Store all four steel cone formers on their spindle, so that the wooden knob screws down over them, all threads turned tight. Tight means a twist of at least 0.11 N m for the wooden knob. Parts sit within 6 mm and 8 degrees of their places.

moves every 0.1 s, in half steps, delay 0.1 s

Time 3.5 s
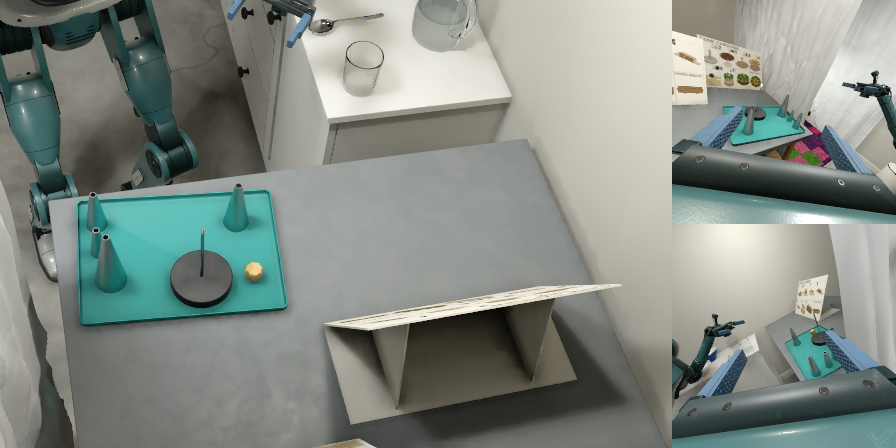C555 R387810511600507493492517402110e313854570 L502821572459507409409492540110e500861679

hold
B503497496
B512491487
B522482475
B530474465
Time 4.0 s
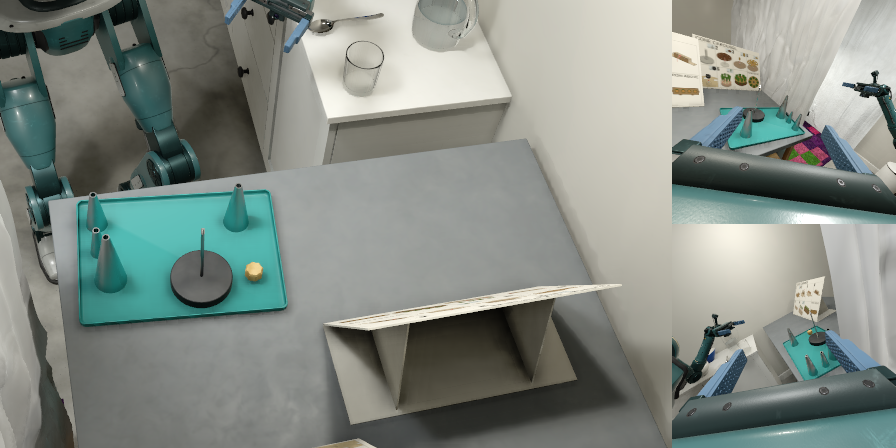C555 R383809508599507490489517402110e312854569 L500821567457507410410492542110e500861675

B534470460
B535471460
B530475465
B522482475
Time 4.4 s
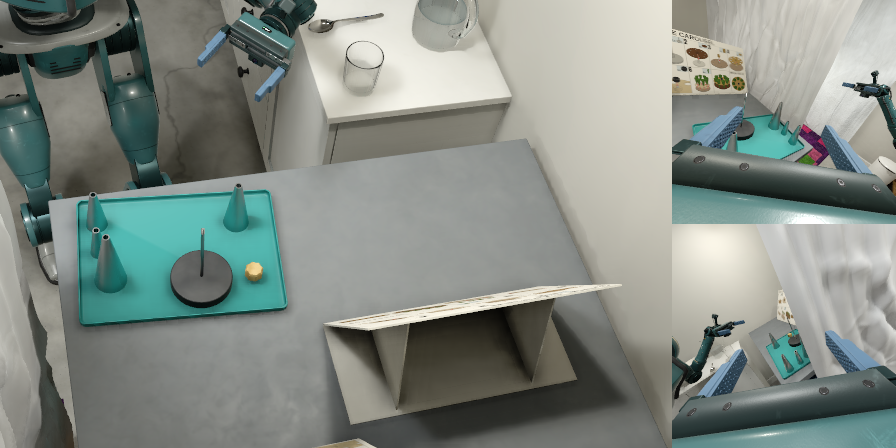C555 R365810492597507479478517404110e302854562 L489821537447507416415492553110e501861646

B511491488
hold
hold
hold
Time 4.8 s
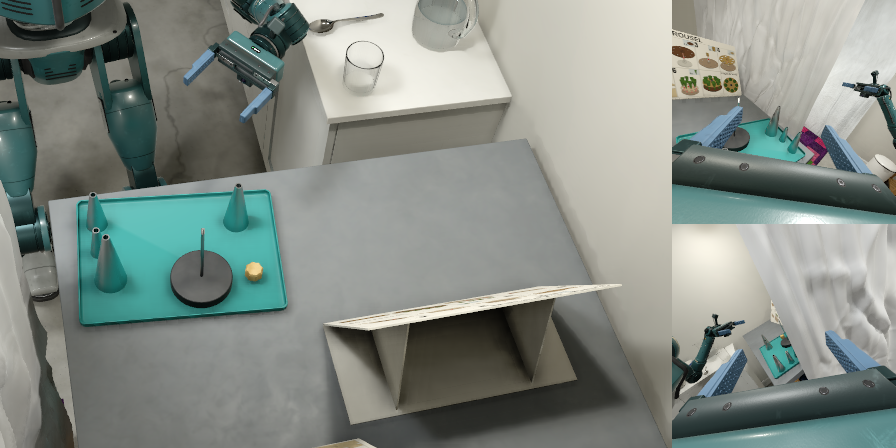C555 R360810489597507476475517405110e298854559 L485821529444507417417492555110e501861634

hold
hold
hold
L488508486506496498460
L474518472515492495460
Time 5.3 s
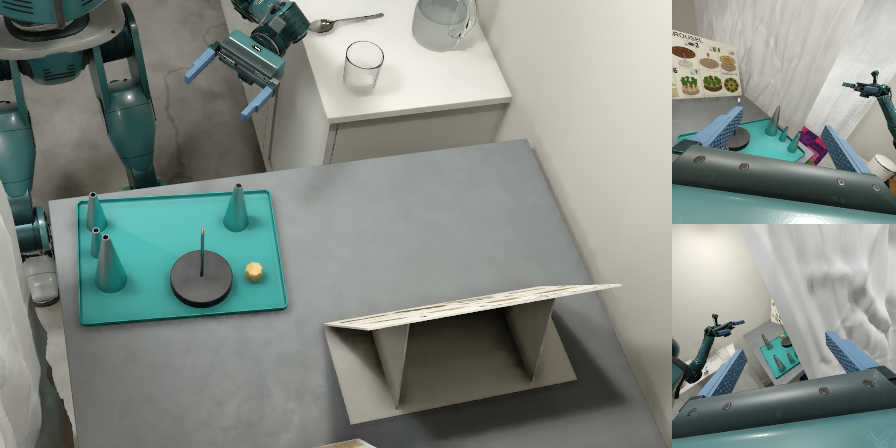C555 R360810489597507476475517405110e298854560 L485821530444507417417492555110e501861635

L457530456525486492460
L442540444532480488460e551478449
L434544435535478486460e537498405
L434544432536476487463e512514369
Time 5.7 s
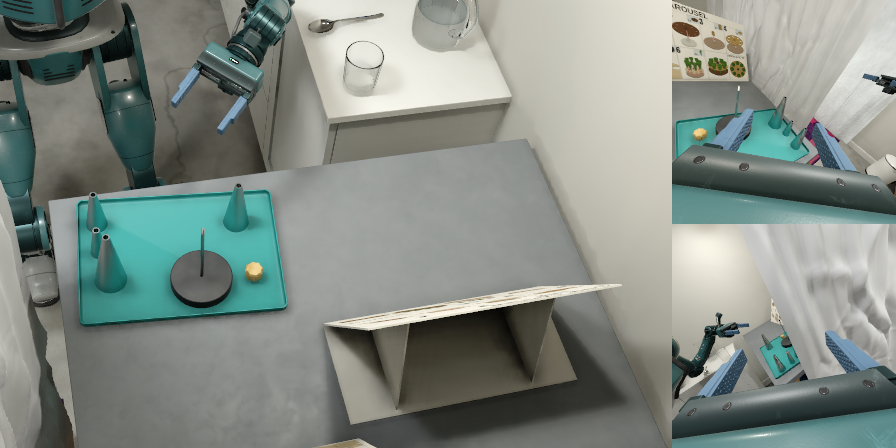C555 R360810489597507476475517405110e298854560 L476828521453524415412489545078e509856629

L434546432536474487500e485522347
L433546434538474486500e460518337
L430544434538474486500
L430544436538476486500
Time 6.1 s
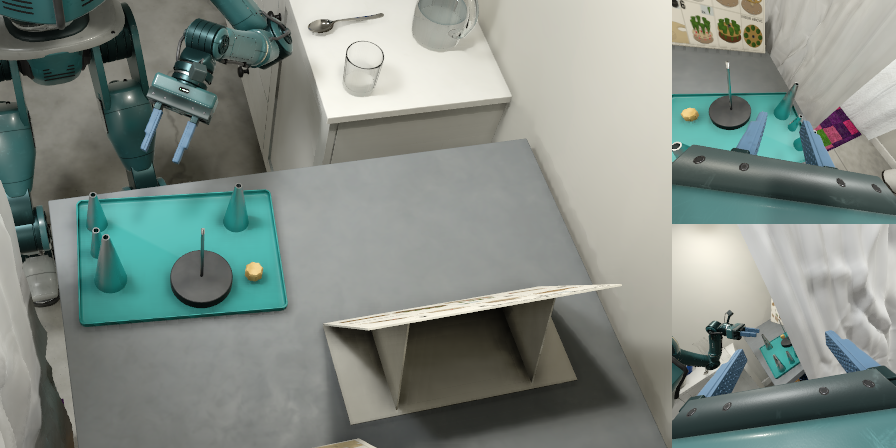C555 R360810489597507476475517405110e298854560 L461838506472551418404488526042e507860598

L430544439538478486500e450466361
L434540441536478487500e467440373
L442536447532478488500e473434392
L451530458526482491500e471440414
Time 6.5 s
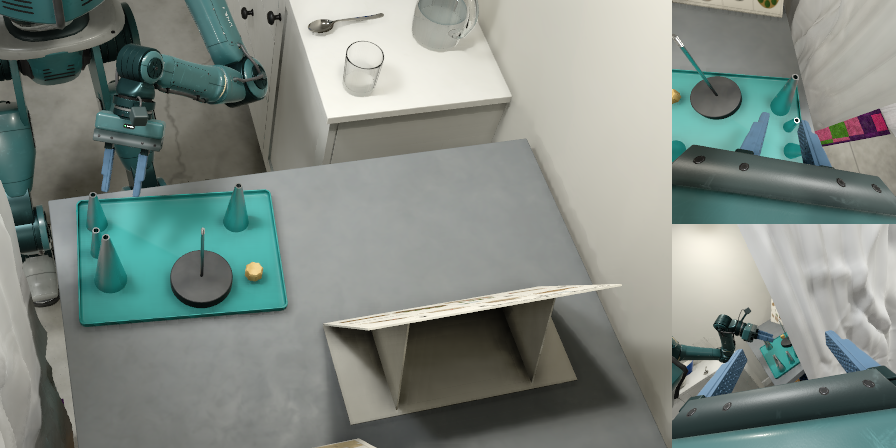C555 R360810489597507476475517405110e298854560 L446847492492573433400494506041e496854568

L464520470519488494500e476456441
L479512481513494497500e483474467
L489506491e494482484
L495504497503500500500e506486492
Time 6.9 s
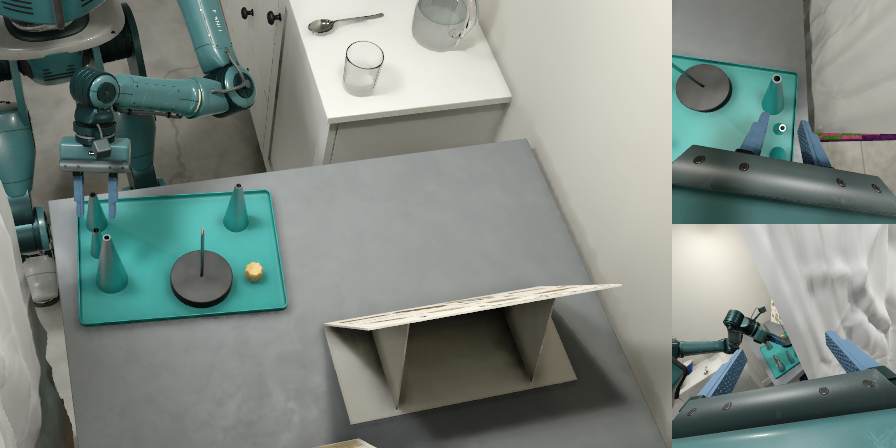C555 R360810489597507476475517405110e298854560 L439852485503583444400500495041e490844554

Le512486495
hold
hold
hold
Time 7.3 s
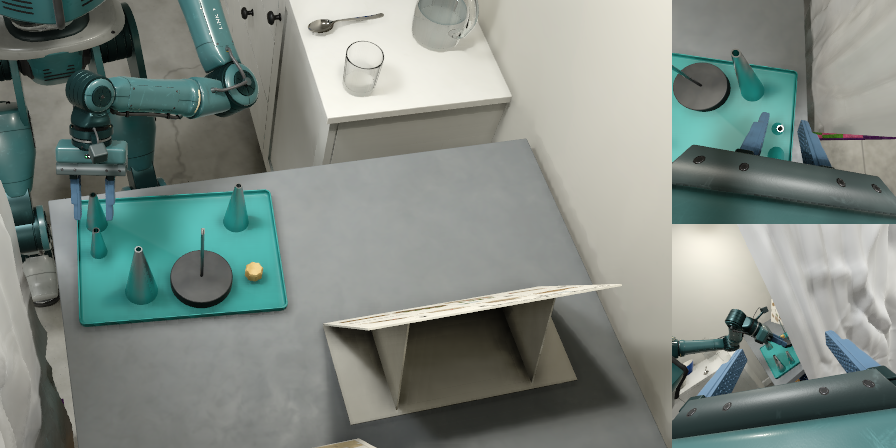C555 R360810489597507476475517405110e298854560 L438852485503584445400500495041e491841553

hold
L500518500498502501500e517492504
L498538501497504500500e529490509
L498554504494504500500e534492515
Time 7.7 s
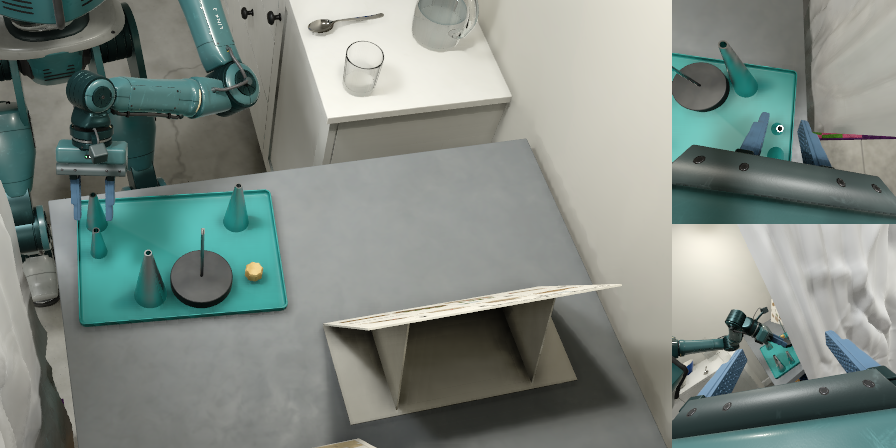C555 R360810489597507476475517405110e298854560 L438854485503583445400500495041e493840553

L498562504494504500500e528502521
L500554503496504501500
L500538503497504500500
hold
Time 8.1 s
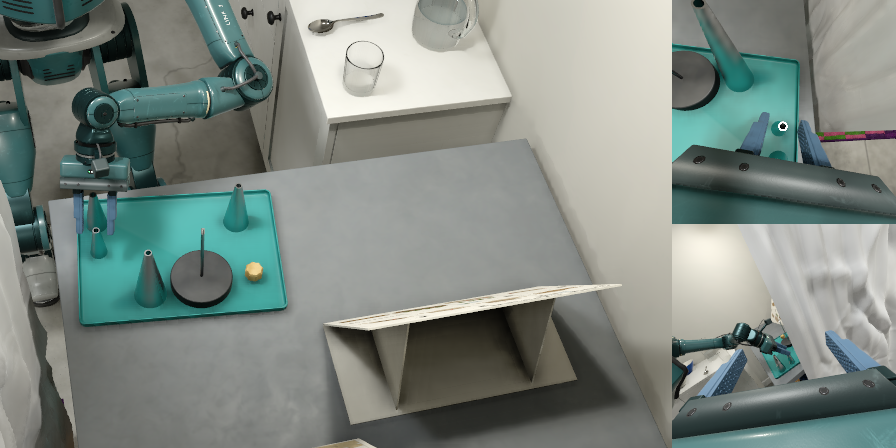C555 R360809489597507476475517405110e298854560 L437866486501581442400500498041e498841557

L500504500
hold
L500500500500500500468
hold
hold
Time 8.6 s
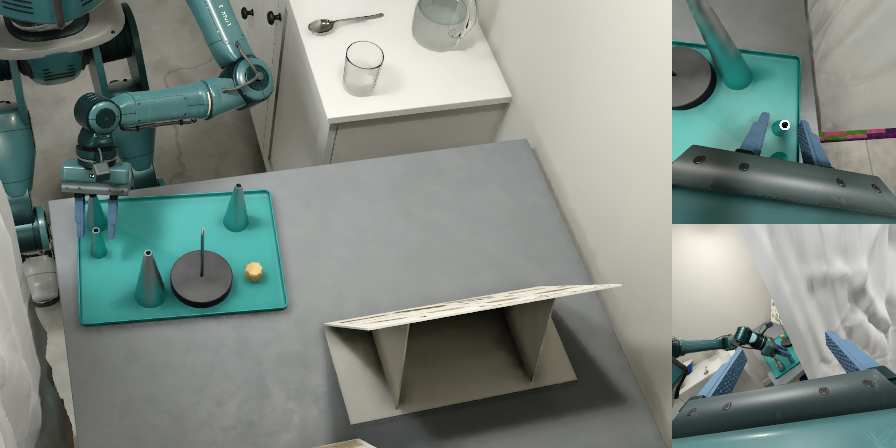C555 R360810489597507476475517405110e298854560 L438868486501581441400500499040e498842558

hold
hold
hold
hold
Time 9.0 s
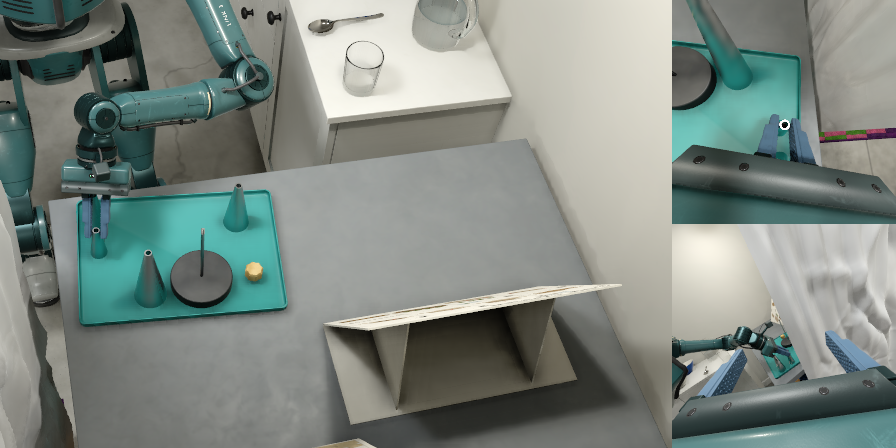C555 R360810489597507476475517405110e298854560 L438868486501581441400500499015e498842558

hold
L500484500
L500464500
L504440499
L509422498501498502500
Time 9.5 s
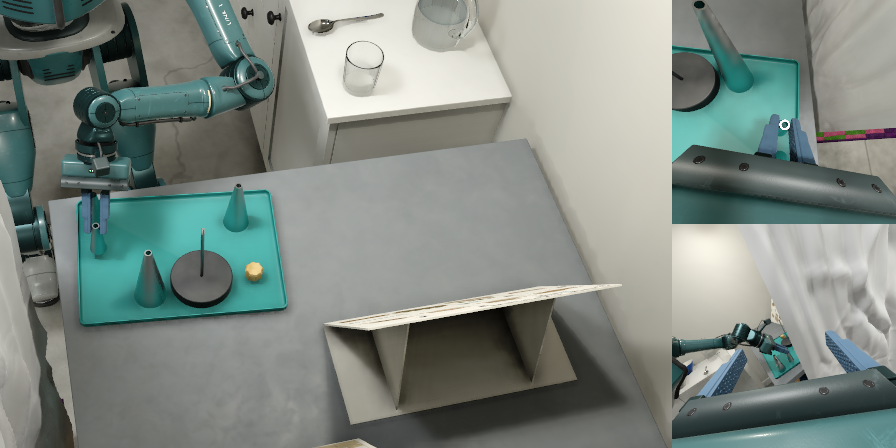C555 R360810489597507476475517405110e298854560 L438863486501581441400500499015e499840557

L526414494501494502500
L542414490500488500500e526438481
L556416489500486500500e534430487
L561420488500484500500e530438492
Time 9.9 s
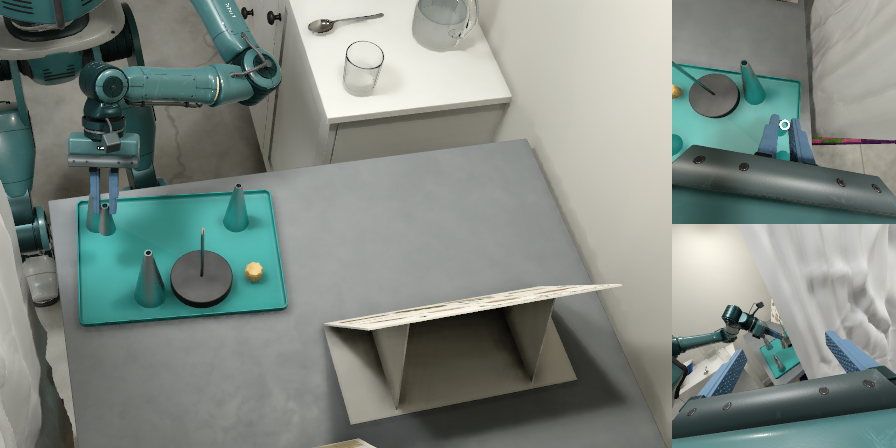C555 R360810489597507476475517405110e298854560 L444845484504581442400500493015e501831552

L563422488500484500500e533434498
L565422487500484500500e530436501
L568426487500484500500e525446505
L569434486500484500500e517460504
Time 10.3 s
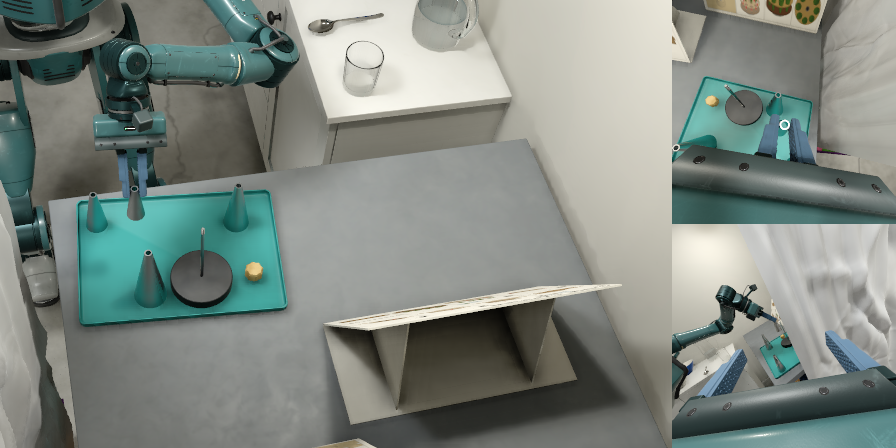C555 R360809489597507476475517405110e298854560 L458828481510581443402500482015e508817552

L565454487500486500500
L558474487500490500500
L545490491499492498500
L529498494
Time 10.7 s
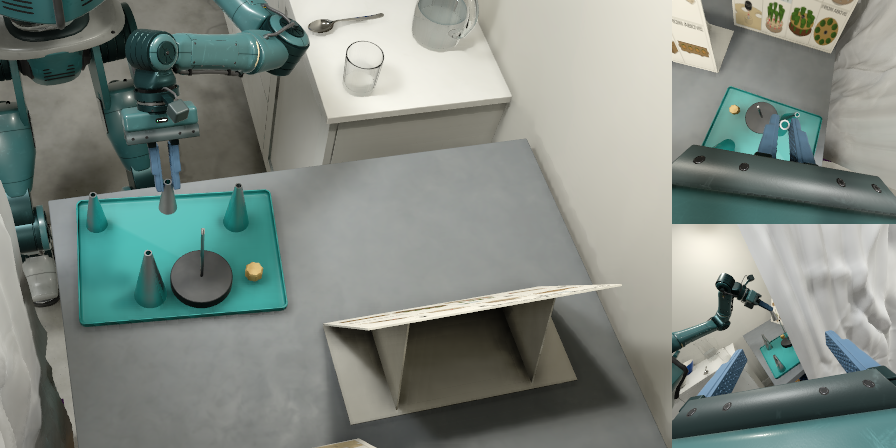C555 R360810489597507476475517405110e298854560 L471819479515581444404500473015e512811553

L513502497
L506502498
hold
hold
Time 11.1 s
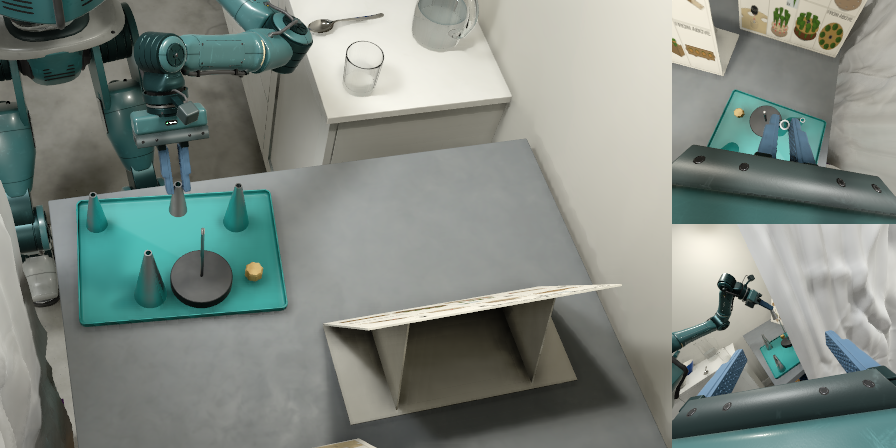C555 R360810489597507476475517405110e298854560 L474820478517581444404500472015e513810555

L501500502
hold
L500500500
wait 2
L516500494
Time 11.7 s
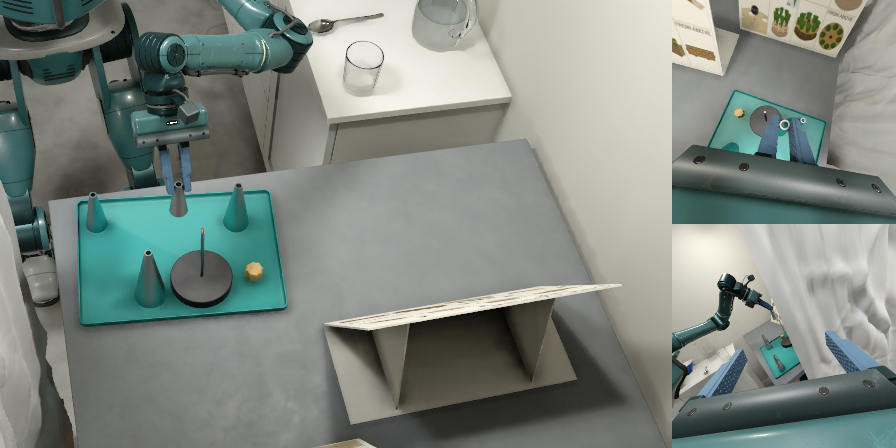C555 R360810489597507476475517405110e298854560 L474820478517581444404500472015e513810555

L534504487
L547512481
L548524480
L532550485
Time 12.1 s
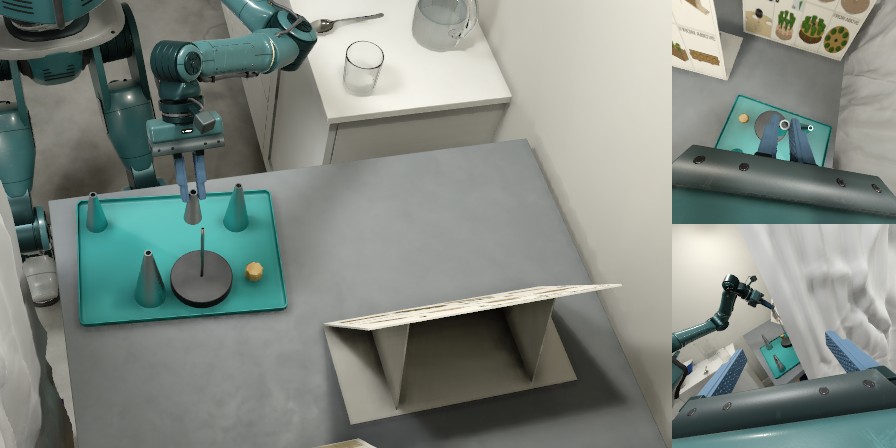C555 R360810489597507476475517405110e298854560 L482821475517581444404500472015e515811557

L512574495
L502574499
L500564500
L500548500
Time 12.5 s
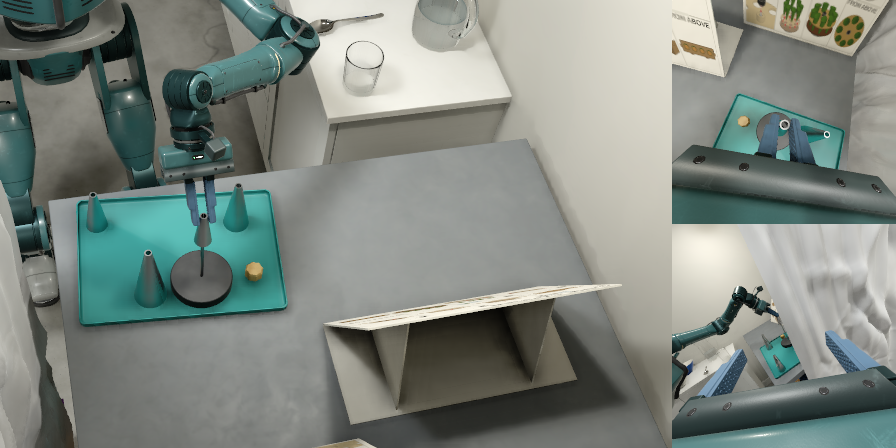C555 R360810489597507476475517405110e298854560 L485835474517581444404500472015e517817561

L500538500
L500532500
L500534500
L500544500
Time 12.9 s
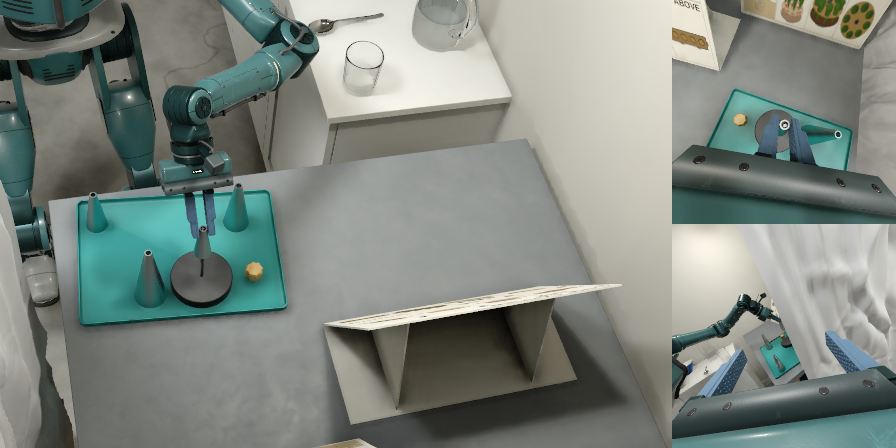C555 R360810489597507476475517405110e298854560 L484844474516581444404500472015e517822563

L500554500
L500560500
L500560500
L500548503
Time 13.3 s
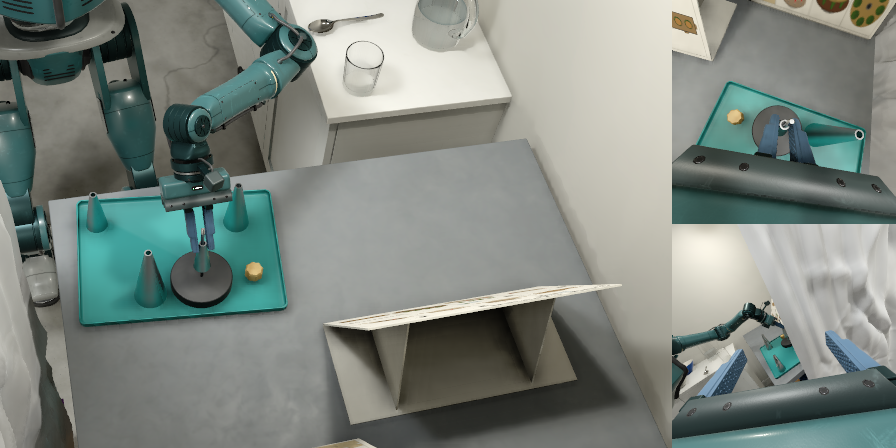C555 R360810489597507476475517405110e298854560 L484856474516581444404500472015e517826565

L498532501
L500516500
L500508500
hold
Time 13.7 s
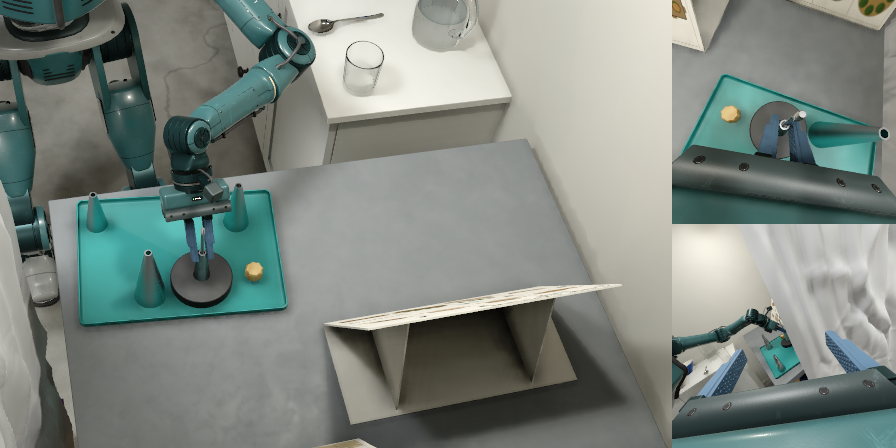C555 R360810489597507476475517405110e298854560 L484862474516581444404500472015e516830567

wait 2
L497502500
hold
L497506500
L500508500500498500517
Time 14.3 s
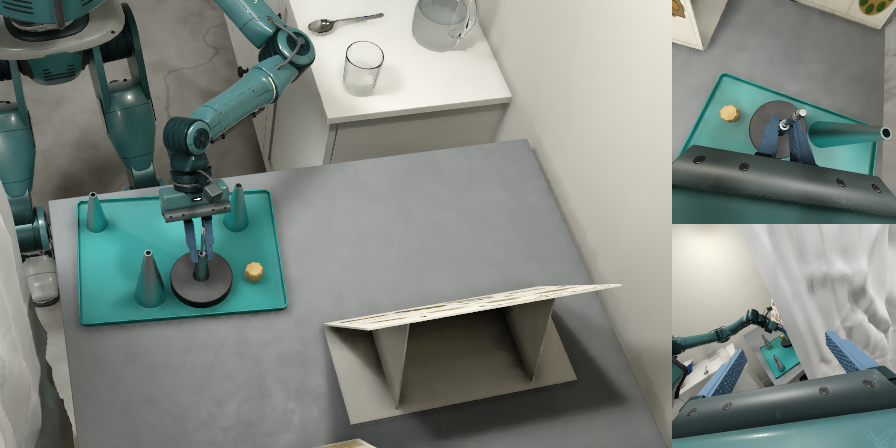C555 R360810489597507476475517405110e298854560 L484862474516581444404500472015e516830567

hold
L500500500500500500500
hold
hold
hold
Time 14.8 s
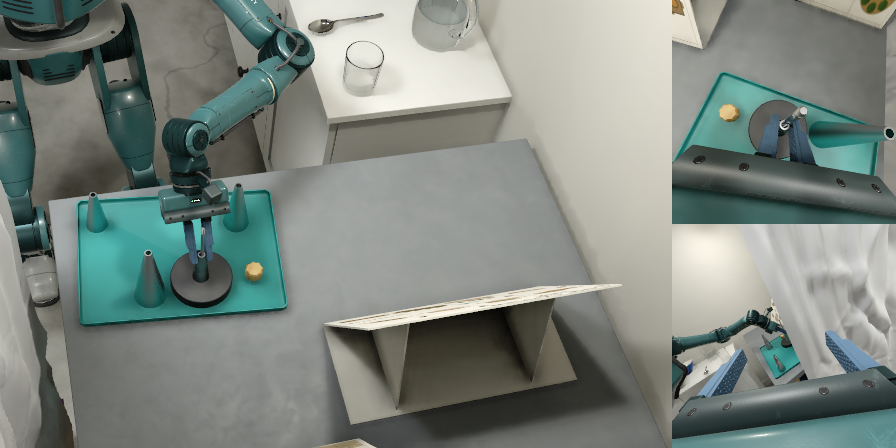C555 R360810489597507476475517405110e298854560 L484863474517581444404500471015e516830567

hold
hold
hold
hold
L496490514500500500515
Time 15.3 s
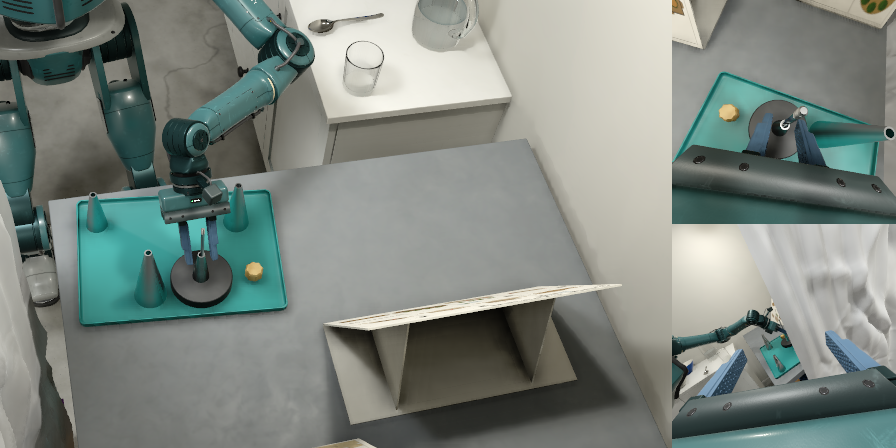C555 R360810489597507476475517405110e298854560 L484863474517581444404500471032e516830567

L489478530
L475464551500502500500
L458458562500504500500
L433466557500508500500
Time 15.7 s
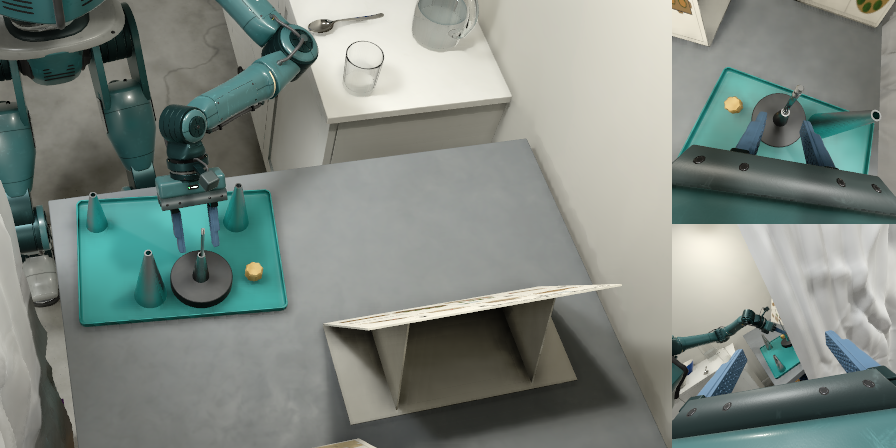C555 R360810489597507476475517405110e298854560 L481859480516581444404500472047e518830569

L410480546503512500500
L398490537503516500500
L395494534501516502500
L397496536501516502500
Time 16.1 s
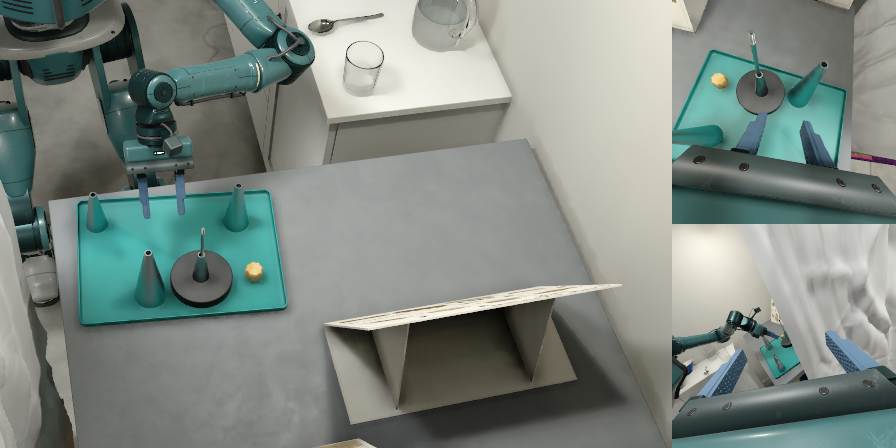C555 R360810489597507476475517405110e298854560 L464853491512581443402500480047e515830565

L400496533502516499500e457502456
L410496527502514499500e465484456
L426496524501512502500e470478462
L447498519501508502500e479482473
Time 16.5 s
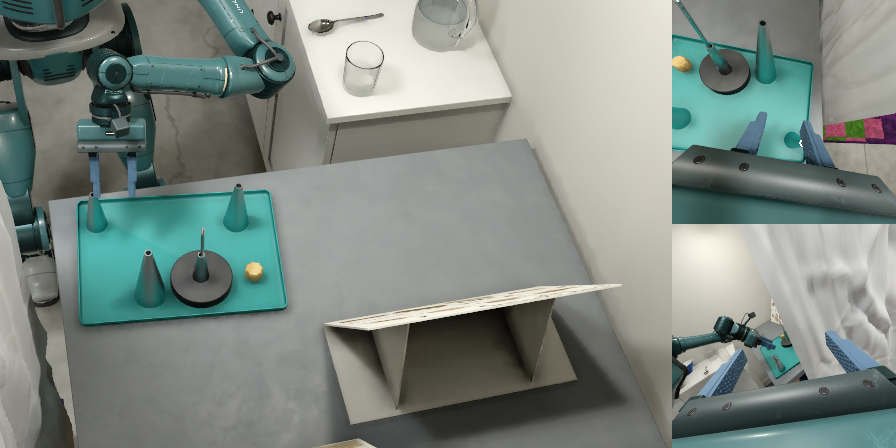C555 R360810489597507476475517405110e298854560 L443853498505582442400500491047e507830556

L465500511500506500500e487486482
L483498504e495484488
L493498501e502484493
L498500501
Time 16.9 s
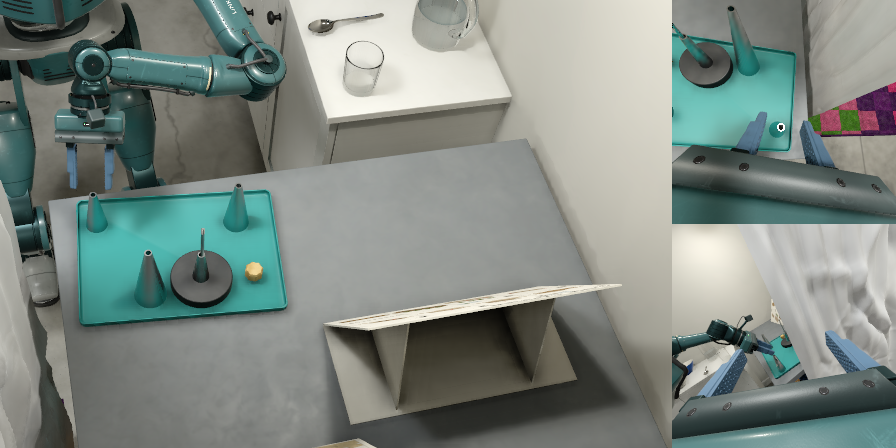C555 R360810489597507476475517405110e298854560 L435852501503582442400500496047e503827552

hold
hold
hold
L500518500
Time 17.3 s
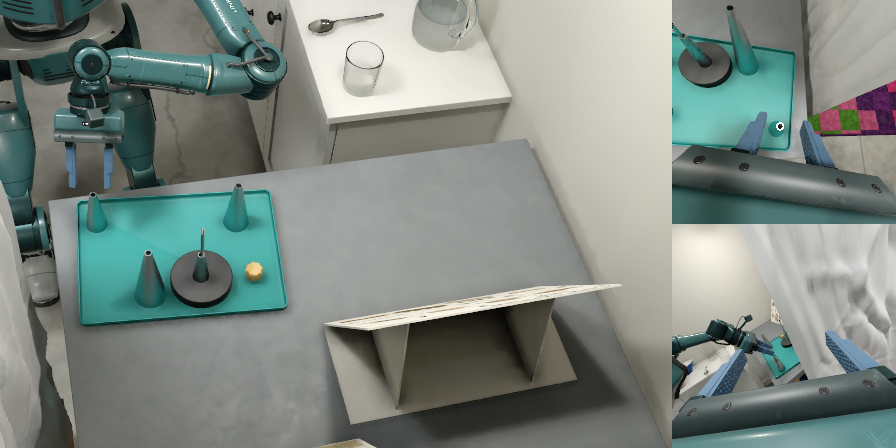C555 R360810489597507476475517405110e298854560 L434852501502582442400500496047e504825552

L500538500
L503554500
L503560500
L501550502
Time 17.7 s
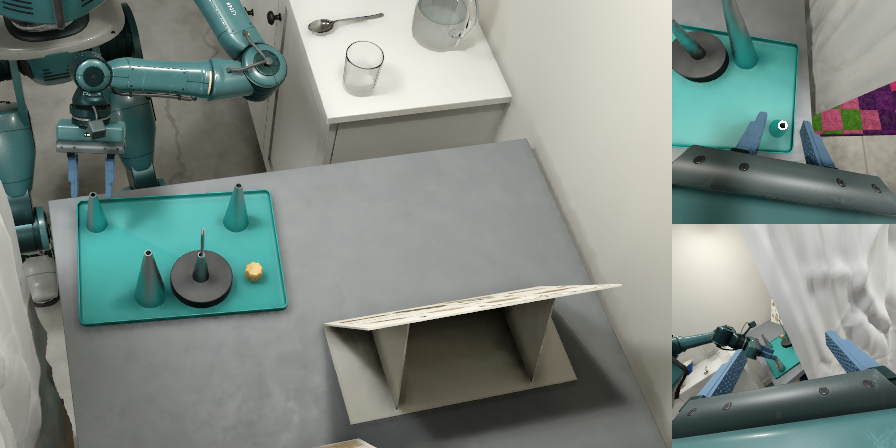C555 R360810489597507476475517405110e298854560 L435861501503582443400500496047e504829553

L501536502
L500518500
hold
hold
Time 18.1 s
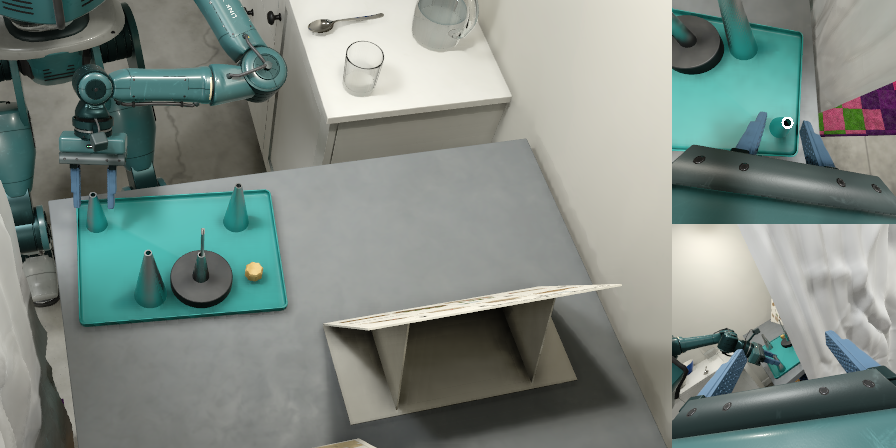C555 R360810489597507476475517405110e298854560 L435867501502582442400500496047e504833556

L500498500500500500466
hold
hold
hold
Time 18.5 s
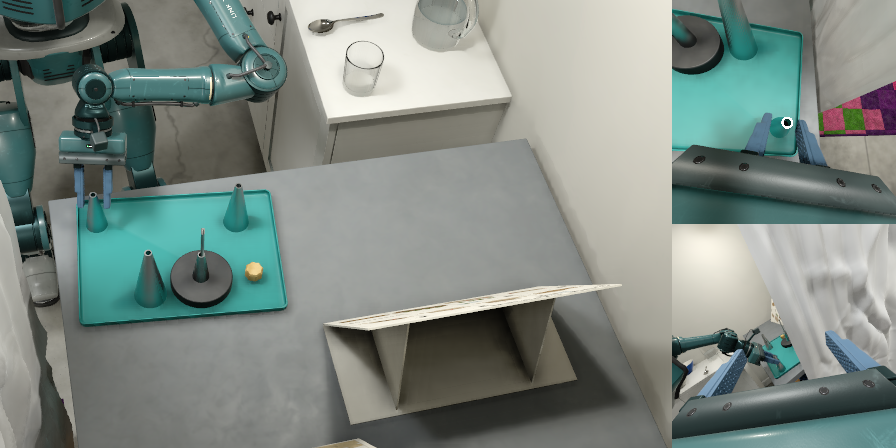C555 R360810489597507476475517405110e298854560 L435867501502582442400500496030e504833556

hold
hold
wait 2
L500482500500500500490
L502462499
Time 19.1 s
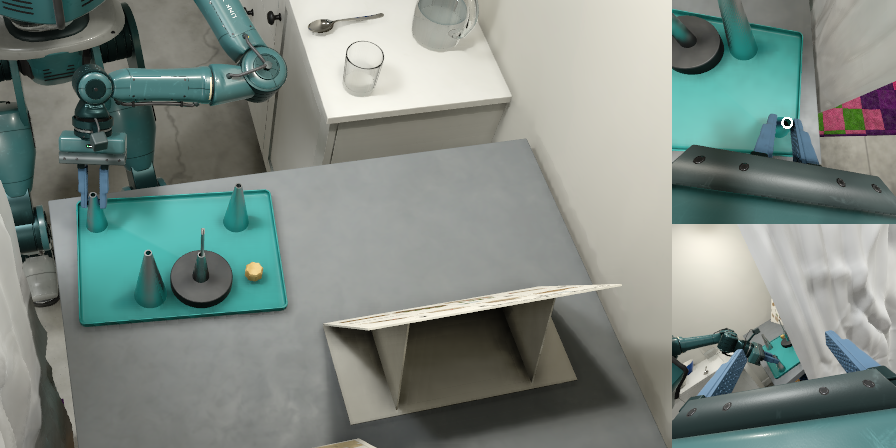C555 R360810489597507476475517405110e298854560 L435867501502582442400500496021e504833556

L506436498
L513418491501496502500
L533412483501490502500
L550416473500484500500
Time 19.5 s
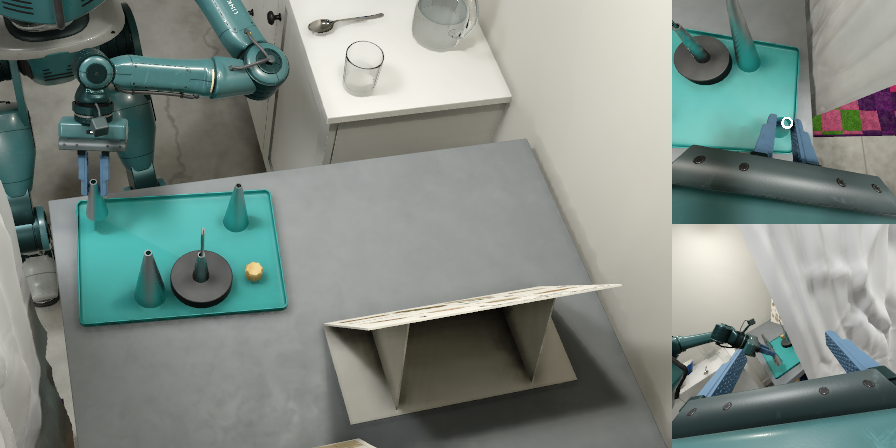C555 R360810489597507476475517405110e298854560 L436854500503582443400499495021e505827553

L562420468500482500500
L565424465500480500500e523436499
L567426464500480500500e525424502
L569424464499480498500
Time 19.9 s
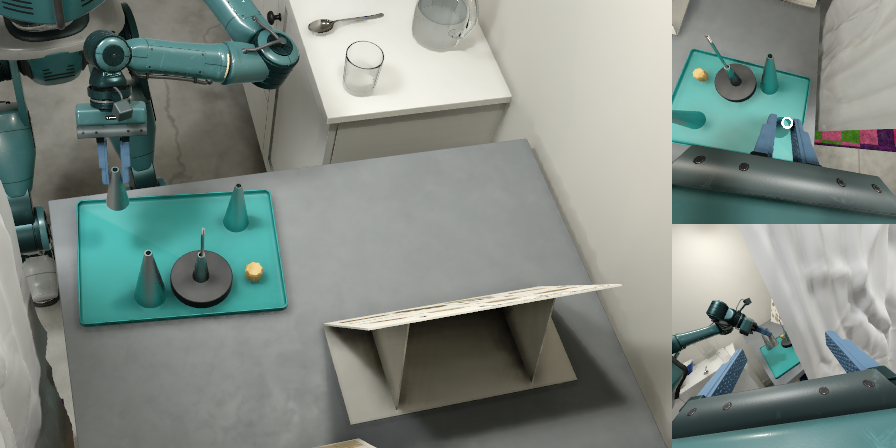C555 R360810489597507476475517405110e298854560 L449837493510582444402499482021e509816552

L569430464499480498500
L572438462500480500500
L567458464500482500500
L559480468500486500500
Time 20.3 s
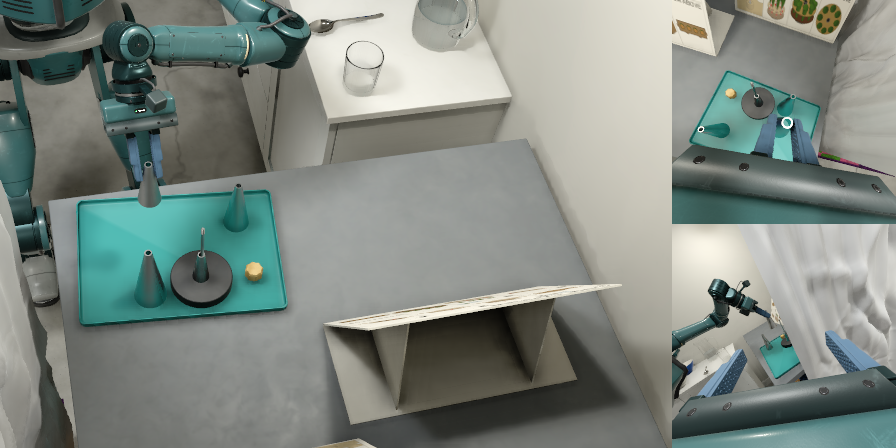C555 R360810489597507476475517405110e298854560 L464822485518582446405500467021e512805553

L546492477499492498500
L530500485499496498500
L515502493
L506502495500498500500
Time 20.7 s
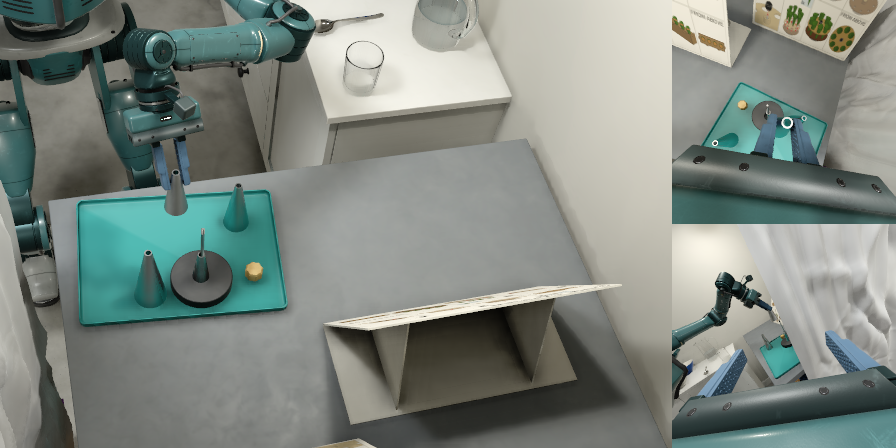C555 R360810489597507476475517405110e298854560 L474819480522582447408500461021e514803555

hold
hold
hold
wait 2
L515500493
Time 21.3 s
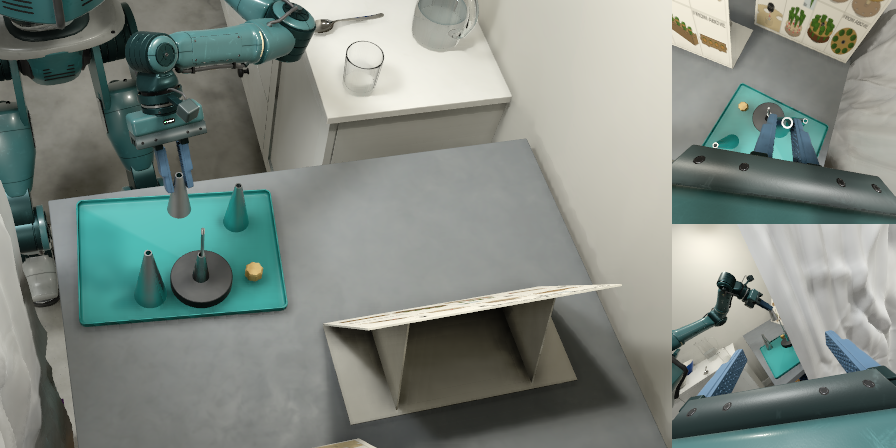C555 R360810489597507476475517405110e298854560 L474820479523582447408500460021e514803555

L531502484
L546510477
L546520474
L533544483
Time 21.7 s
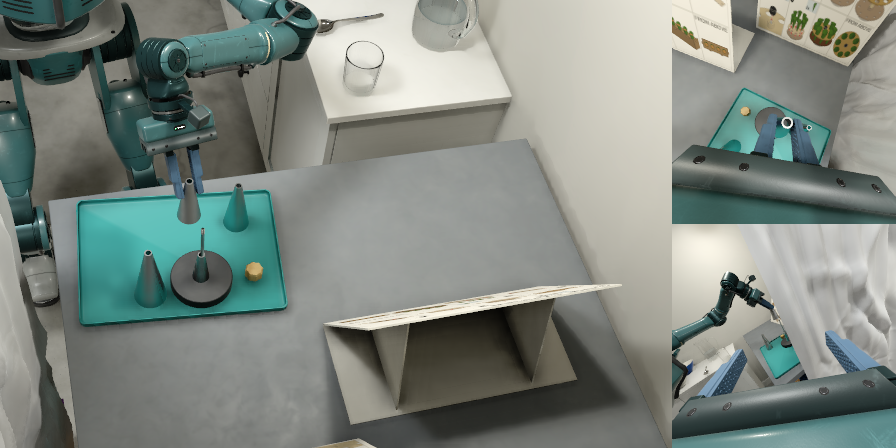C555 R360810489597507476475517405110e298854560 L480820476523582448408500460021e515803556

L515568493
L504582499
L502580499
L500568500
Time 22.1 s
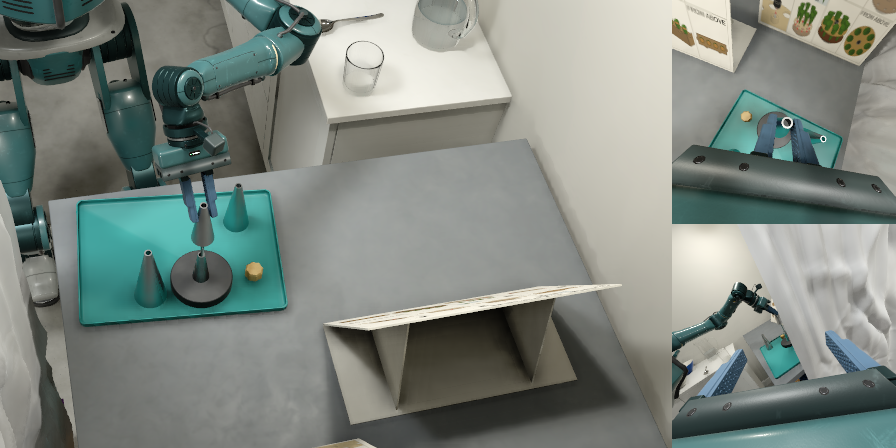C555 R360810489597507476475517405110e298854560 L485833474523582448408500460021e517810559

L498552501
L500540500
L500534500
L500532500
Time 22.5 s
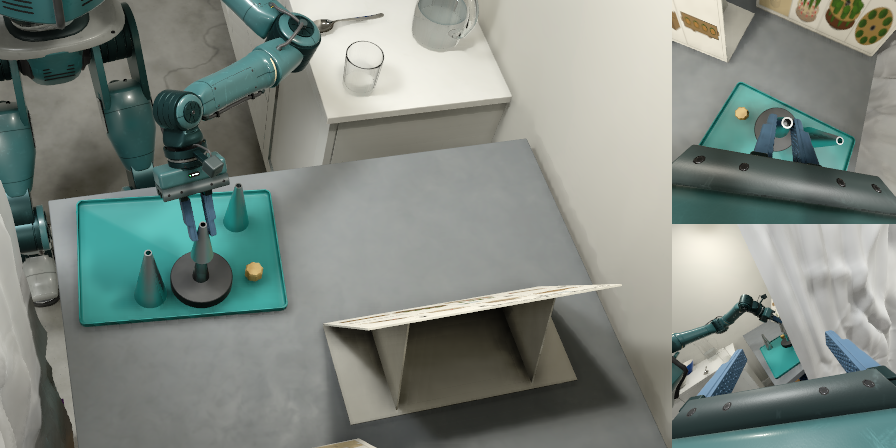C555 R360810489597507476475517405110e298854560 L484846474523582447408500460021e518816561

L500534500
L500544500
L500552500
L500546500
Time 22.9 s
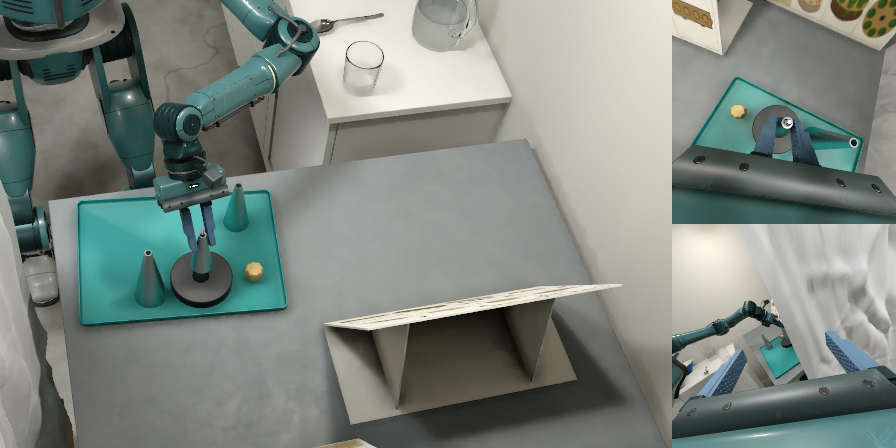C555 R360810489597507476475517405110e298854560 L484852474523582447408500460021e517819562

L500530500
L500514500
hold
L500502500
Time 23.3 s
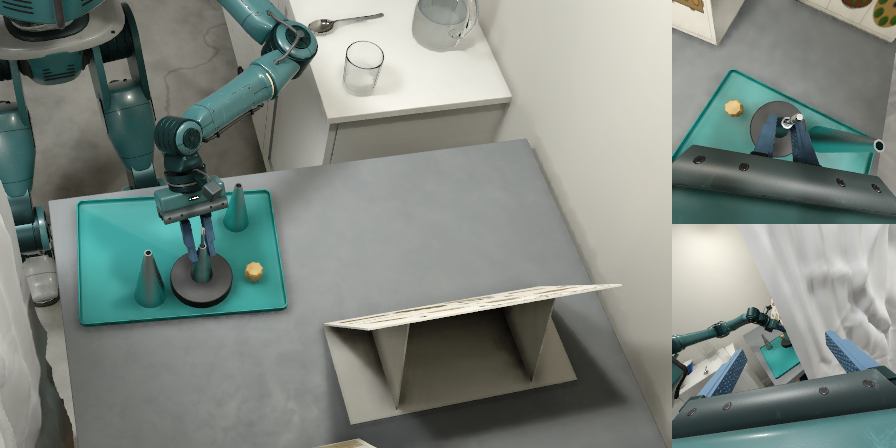C555 R360810489597507476475517405110e298854560 L484861474523582447408500460021e517823563

hold
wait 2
L498502501
hold
L498506501
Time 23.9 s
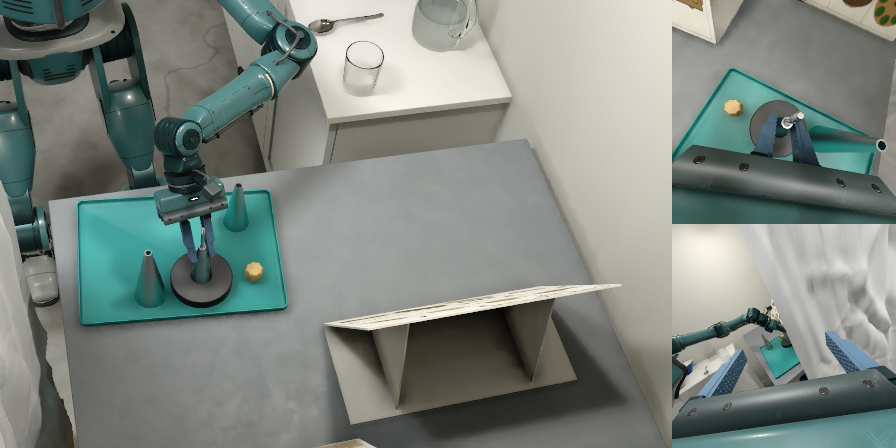C555 R360810489597507476475517405110e298854560 L484861474523582447408500460021e517823563

L500506500500500500518
hold
hold
hold
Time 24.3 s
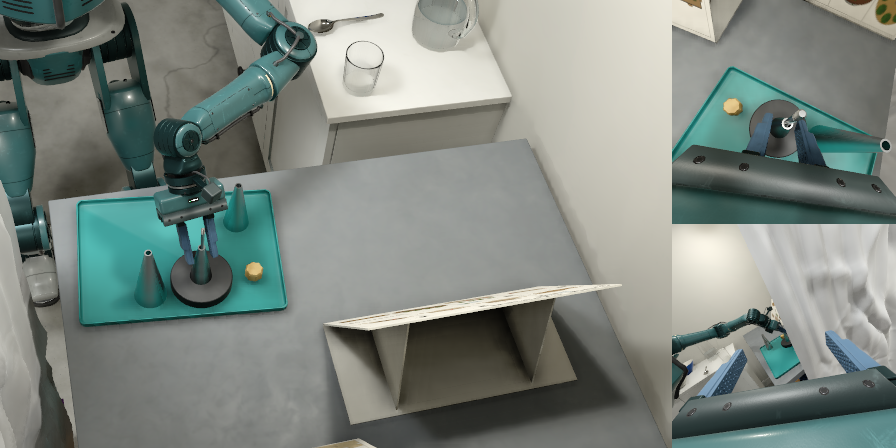C555 R360810489597507476475517405110e298854560 L484862474523582447408500460037e517823563

hold
hold
L498486510500500500513
L493468519
L486446533
